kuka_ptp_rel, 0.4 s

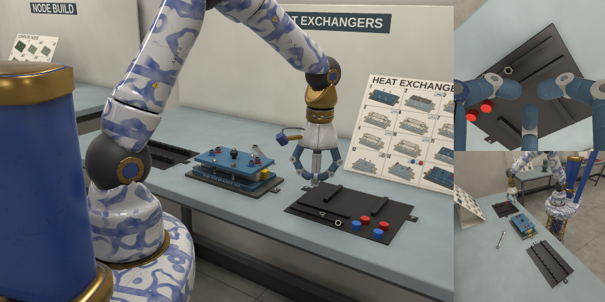R joints 41 24 -9 106 5 50 -55, 358 -328 87, 1 0 -100, 100 5 1, 19, tips 0 -17 133, 15 8 132, -15 9 132. Torso joints 504. Base. Camera -546 -354 496, 91 24 -35, 25 -97 -1

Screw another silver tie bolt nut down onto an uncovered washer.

PTP_REL {A1 4.89, A2 4.84, A3 0.86, A4 0.95, A5 1.27, A6 -5.71, A7 -8.83}
GRIP(19.2)
